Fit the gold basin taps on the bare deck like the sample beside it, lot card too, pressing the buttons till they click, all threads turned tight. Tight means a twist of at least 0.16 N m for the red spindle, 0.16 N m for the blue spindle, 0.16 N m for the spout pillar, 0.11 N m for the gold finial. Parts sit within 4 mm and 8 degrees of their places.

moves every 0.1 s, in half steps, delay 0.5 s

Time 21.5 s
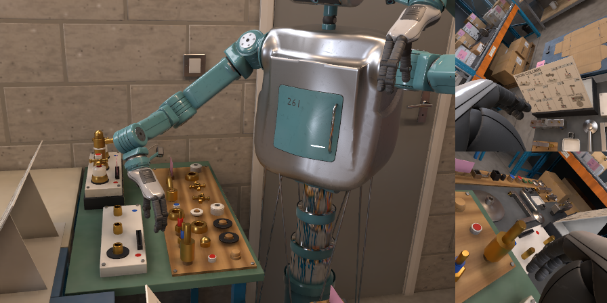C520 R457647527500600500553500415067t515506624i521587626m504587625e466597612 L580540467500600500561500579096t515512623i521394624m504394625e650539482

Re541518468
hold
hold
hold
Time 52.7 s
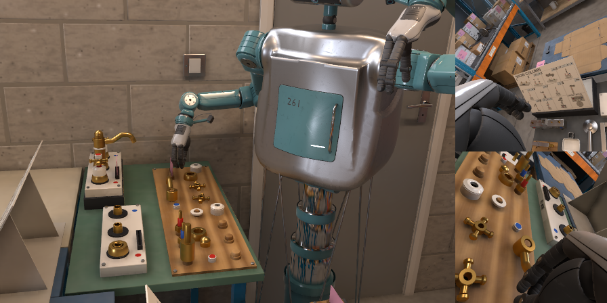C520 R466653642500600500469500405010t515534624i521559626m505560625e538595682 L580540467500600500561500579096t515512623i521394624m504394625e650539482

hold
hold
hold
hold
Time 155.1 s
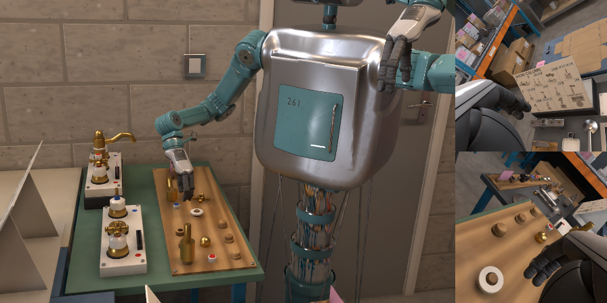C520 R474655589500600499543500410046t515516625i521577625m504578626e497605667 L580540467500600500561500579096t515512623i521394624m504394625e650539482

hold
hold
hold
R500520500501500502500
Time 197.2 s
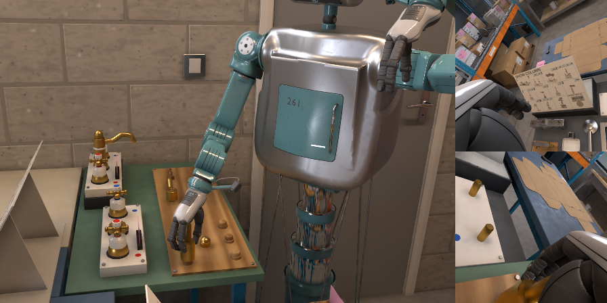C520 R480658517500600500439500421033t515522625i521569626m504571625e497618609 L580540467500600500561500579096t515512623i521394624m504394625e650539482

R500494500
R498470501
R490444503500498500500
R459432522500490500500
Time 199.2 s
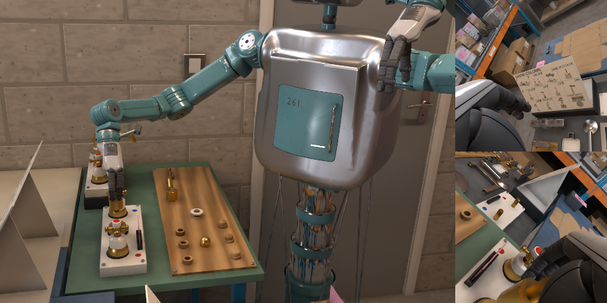C520 R430638545501600500524500403030t515524624i521569625m504570625e462593625 L579540467500600500561500579096t515512623i521394624m504394625e650539482

R502512499
R503526500
R501528502498500501500
R500520500
R500516500
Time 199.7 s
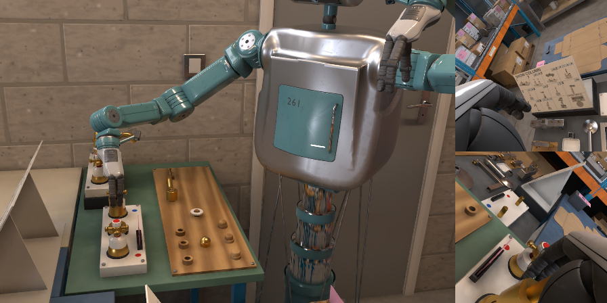C520 R430641545501600500524500403030t515524624i521569625m504570625e463594624 L579540467500600500561500579096t515512623i521394624m504394625e650539482

R500514500
R500508500
hold
hold
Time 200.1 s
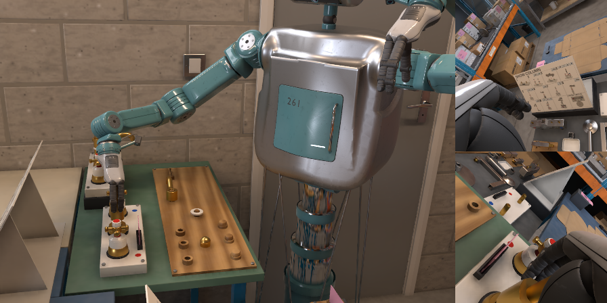C520 R430646545500600500524500403030t515524624i521569625m504570625e464596623 L579540467500600500561500579096t515512623i521394624m504394625e650539482

R499502498500504500500t501523494i499484496m501492498
R499502498500512500500t502527492i499482495m501491497
R499502498500536500500t502528491i499481495
R499502498500562500500t502529491i499482494m500491497
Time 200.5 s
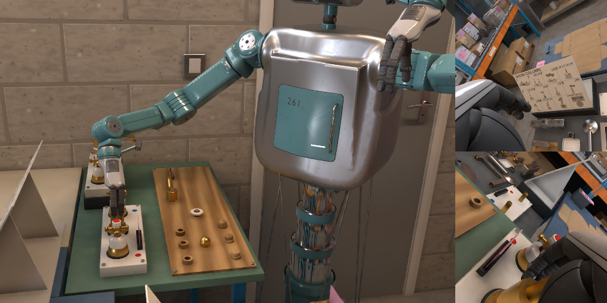C520 R430649545500600500524500403030t515524624i521568625m504570625e465596623 L580540467500600500561500579096t515512623i521394624m504394625e650539482

R499502498501582502500
R499502498502594499500
R497502500500602500500e544546499
R497502500500606500500
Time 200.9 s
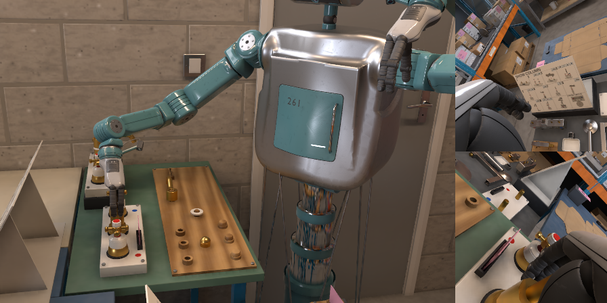C520 R430649545500600500518500402030t515523624i521568625m504569625e465597624 L580540467500600500561500579096t515512623i521394624m504394625e650539482

R497502500500608500500
R497502500501606502500
R496500501501594502500
R498500501501578502500
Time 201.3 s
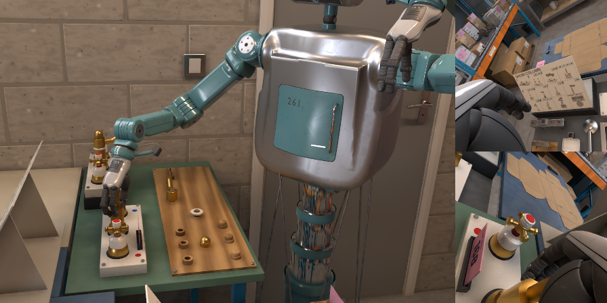C520 R430649544501600501458501409030t514524624i521567625m504569625e470601631 L580540467500600500561500579096t515512623i521394624m504394625e650539482

R498500501501548502500
R500500503500520500500
R500500503500504500500t504529490
hold
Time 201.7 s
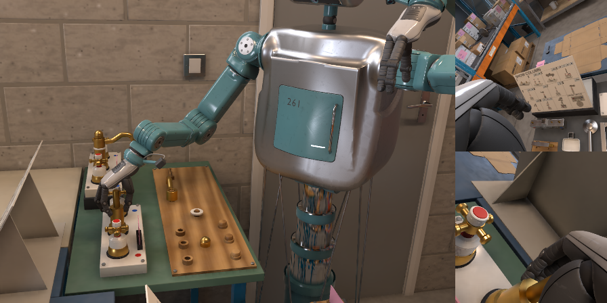C520 R430649544500600500407500464030t514524624i521567625m504570625e481611621 L580540467500600500561500579096t515512623i521394624m504394625e650539482

R501502502t503523493i499485495m501492497
Rt501509498i500494499m500497499
R500500503500496500500t499499500i500501500m500501500
R500500503500494500500t499499500
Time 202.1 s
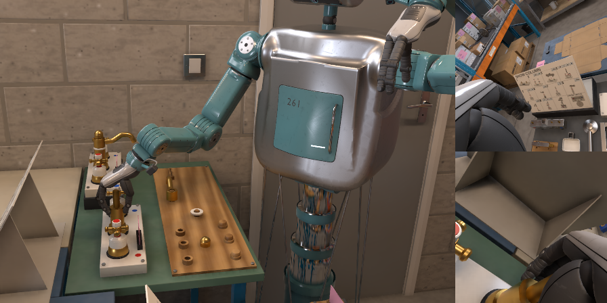C520 R429649544500600499400500494030t514524624i521568625m504570625e486613611 L579540467500600500561500579096t515512623i521394624m504394625e650539482

R500500500t499498500i500501500m500502500
R500500484500494500500t499498500i500501500m500502500
R502500469500492500500t499496500i500504500m500504500
R513500466500490500500
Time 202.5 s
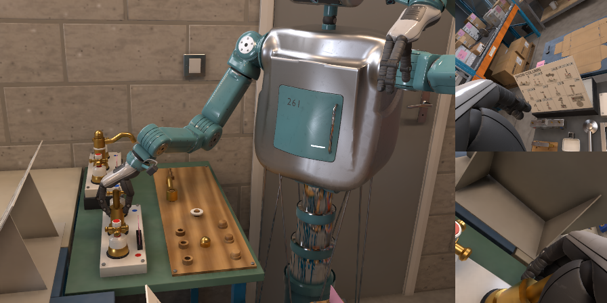C520 R429649544500600500400500493031t515523624i521568625m504570625e486613611 L580540467500600500561500579096t515512623i521394624m504394625e650539482

R522500476500490500500t500498500m500501500
R520500512500490500500t501500500
R510500549500490500500
R492500567500490500500
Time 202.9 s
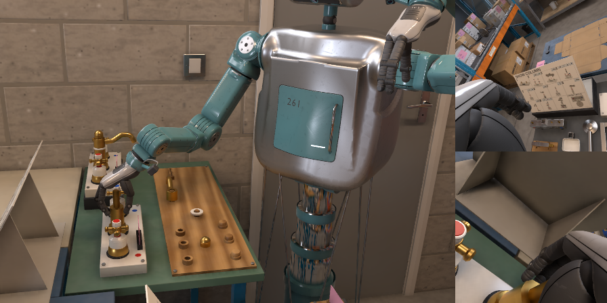C520 R429649542500600500401500489036t514521624i521570626m504573625e485613611 L580540468500600500561500579096t515512623i521394624m504394625e650539482

R478502569502490499500m499492499
R470504544502492499500i498495499m500493499
R466500506500492500500i499495499m500498500
R476500468500490500500i500499500m500501500
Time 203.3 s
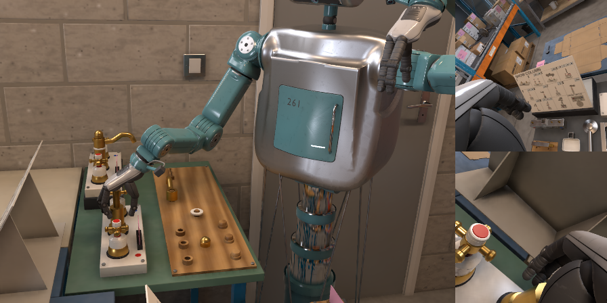C520 R433648540500600500402499481043t514518624i521574626m505579626e486613610 L580540467500600500561500579096t515512623i521394624m504394625e650539482

R493500443500490500500
R513500436500490500500m500501500
R530496437498490501500t505505500
R537498463500492500500t506510500e507500486
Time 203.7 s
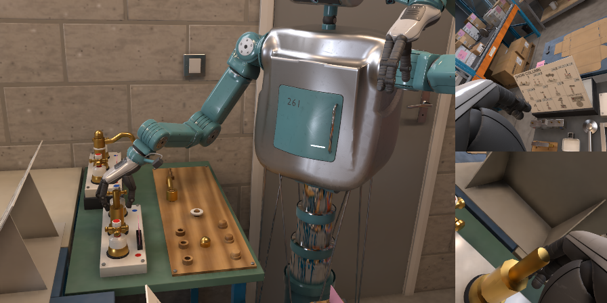C520 R428649551500600500403500475041t515518624i521575625m504573625e484614622 L580540468500600500561500579096t515512623i521394624m504394625e650539482

R537502497500492500500t502505500
R520500536500490500500t500501500
R503500558499490498500
R478500564500490500500
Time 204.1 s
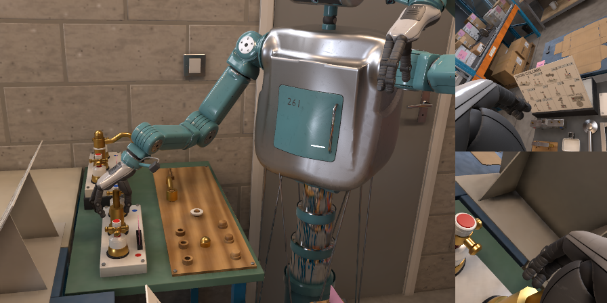C520 R428649540500600500406500467046t513513625i521574626m504575625e482612615 L580540468500600500561500579096t515512623i521394624m504394625e650539482

R463504561502492499500m499492499
R460504537502492499500m500493498
R464500501500490500500i499495499m500498499
R483500465500490500500i499499500
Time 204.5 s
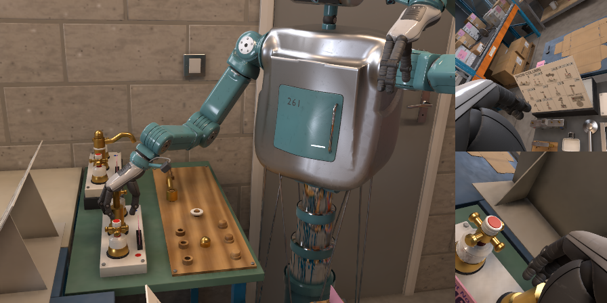C520 R434649541500600500408500460042t516520625i521574626m505579626e484613617 L580540467500600500561500579096t515512623i521394624m504394625e650539482

R504500444500492500500m500501501
R527500440500492500500i500501500
R544498444498490501500
R543498471498490501500t507509500
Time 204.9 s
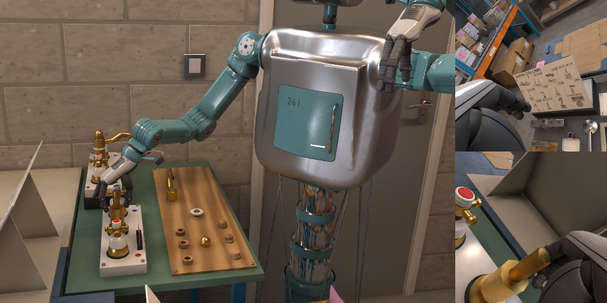C520 R427649551500600500411500454040t515519624i521575626m504574625e481611627 L580540468500600500561500579096t515512623i521394624m504394625e650539482

R536500506500490500500t503504500
R514502538500490500500t500501500
R488500557500490500500
R466502558502492499500
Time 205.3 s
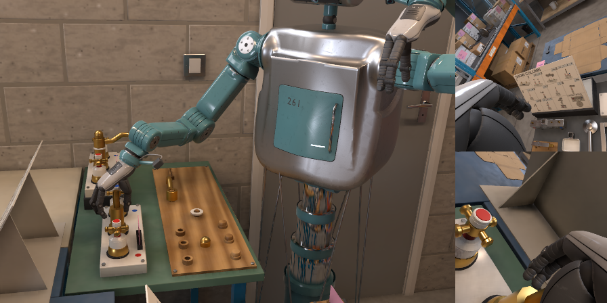C520 R429649540500600500415500448046t512513625i521574625m504574626e480610620 L580540468500600500561500579096t515512623i521394624m504394625e650539482

R452504552502492499500m499492498
R454504526502492499500i499495500m500493498
R465500493500492500500i499494500m500499500
R489498462500490500500i500498500
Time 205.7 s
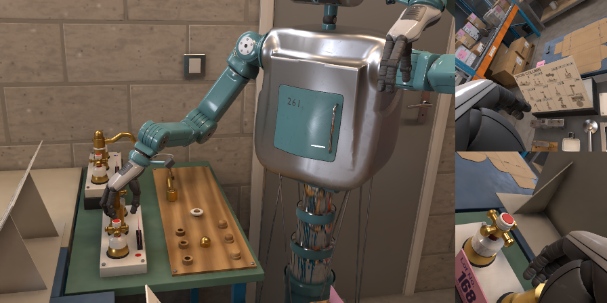C520 R434649542499600499419499441042t516520625i521575625m505579626e481611623 L580540467500600500561500579096t515512623i521394624m504394625e650539482

R516500444500490500500
R540500448500490500500i500501500
R557500456497490500500t506504500
R551500480498492501500t508509500
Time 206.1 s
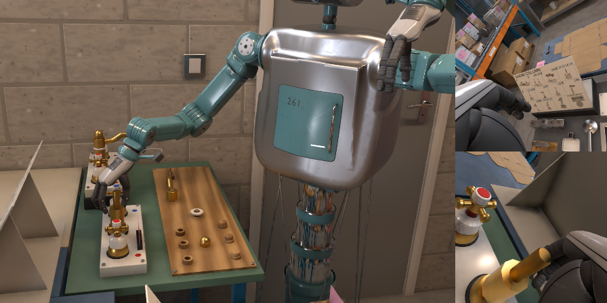C520 R425649550500600500423500436040t515520625i521575625m504573625e477608630 L580540468500600500561500579096t515512623i521394624m504394625e650539482

R534502513500492500500t503504500
R504500541500490500500t500501500
R477500554500490500500
R452500549502490499500
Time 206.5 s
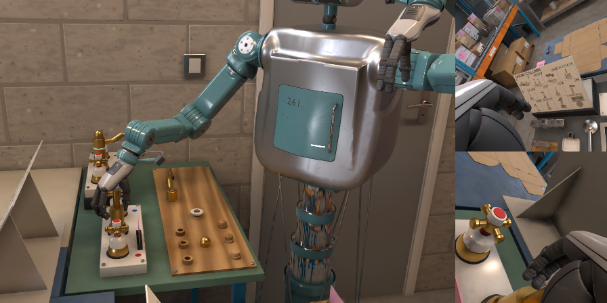C520 R430649541500600500428500430046t512513625i521574625m504574626e477608624 L580540468500600500561500579096t515512623i521394624m504394625e650539482

R441502542502492499500m499492498
R458502528i499495499m499493498
R484500511i500494499m500499499
R497500500500500500500i500499500
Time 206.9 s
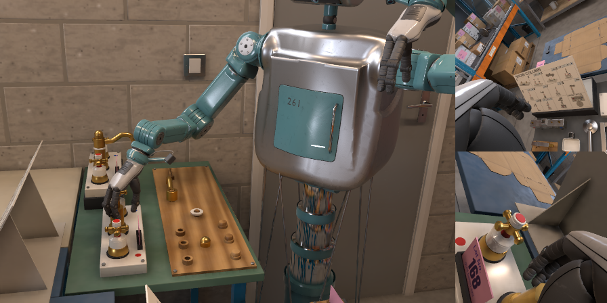C520 R435649543500600499434499425042t516520625i521574625m505579627e478609628 L580540467500600500561500579096t515512623i521394624m504394625e650539482

hold
R499500498
R491500489500496500500
R486500475500492500500
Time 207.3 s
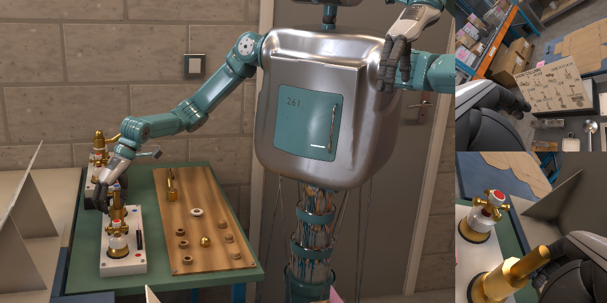C520 R426649551500600500437500422040t515519625i521575625m504573625e474605633 L579540468500600500561500579096t515512623i521394624m504394625e650539482

R502500459500490500500
R528500450500490500500
R550500457500490500500
R565500468499490498500
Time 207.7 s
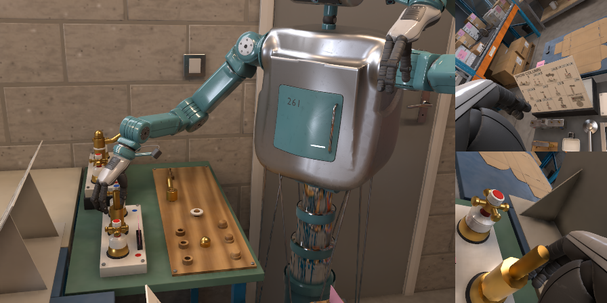C520 R425649550500600500437500422040t515519625i521575625m504574625e474605633 L580540467500600500561500579096t515512623i521394624m504394625e650539482

R552498493498492501500t507509500
R531500521500492500500t503504500
R495500541500490500500t500501500
R467500547500490500500
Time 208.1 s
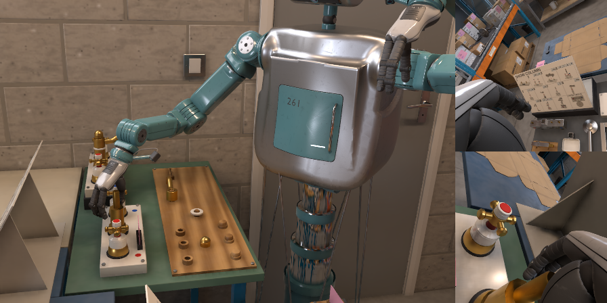C520 R427649543500600501443501418047t509512624i521575625m504574625e473605627 L579540468500600500561500579096t515512623i521394624m504394625e650539482

R443502538500490500500m500499500
R434504528502492499500m499493499
R446504507502492499500m499493500
R472500479500490500500i500495499m500498500
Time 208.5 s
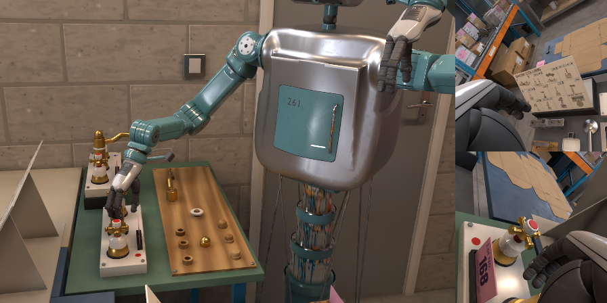C520 R436649542500600500449500414040t516520625i521575625m504574625e476607629 L580540467500600500561500579096t515512623i521394624m504394625e650539482

R507500459500490500500i500499500
R539500456500492500500m500501500
R559500471500492500500m500501500
R569500483499490498500t506504500
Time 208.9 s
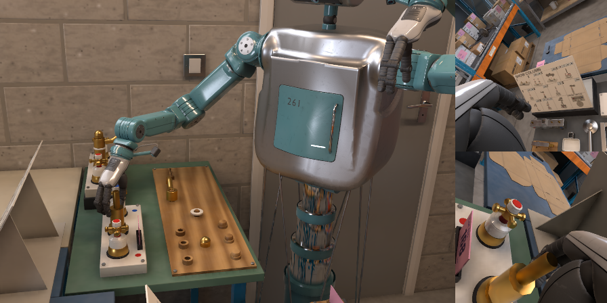C520 R425650549500600500455500411041t515520625i521576626m504575625e471602633 L580540467500600500561500579096t515512623i521394624m504394625e650539482

R552500503500490500500t507508500
R526500525500490500500t502504500
R488500539500490500500t500501500
R456500541500490500500
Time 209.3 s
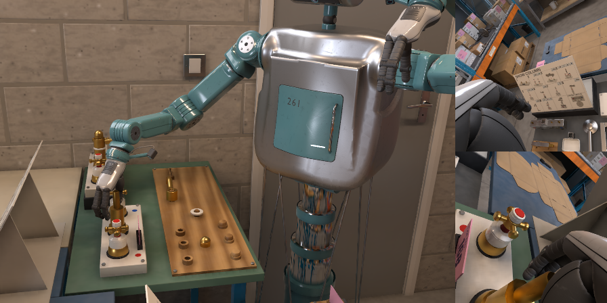C520 R428650542500600501462501408047t509513624i521575625m504574625e470602628 L579540467500600500561500579096t515512623i521394624m504394625e650539482

R437500525500492500500
R428502511500492500500m499493499
R445502494500492500500m500493499
R478502474500490500500i499495500m500498500
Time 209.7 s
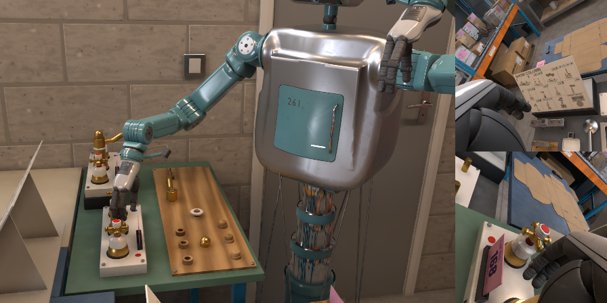C520 R437649544500600500469500405040t516520625i521575626m504574625e472603632 L580540467500600500561500579096t515512623i521394624m504394625e650539482

R517500464501490502500i500499500m500500499
R547500465501492502500m500501500
R562500484500492500500
R571500497499490498500
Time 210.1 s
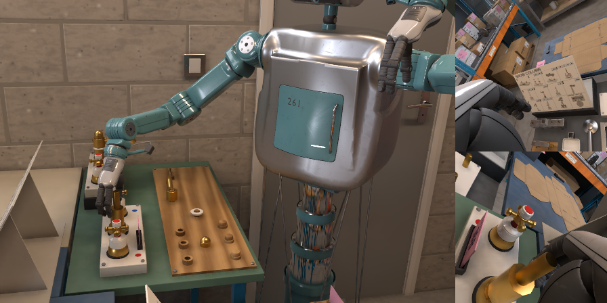C520 R424649548500600500476500403041t515519625i521576626m504575625e468599632 L580540467500600500561500579096t515512623i521394624m504394625e650539482

R551500514500490500500t506509499
R520500530502490499500t502504500
R480500535499490498500t500501500
R448500529499492498500
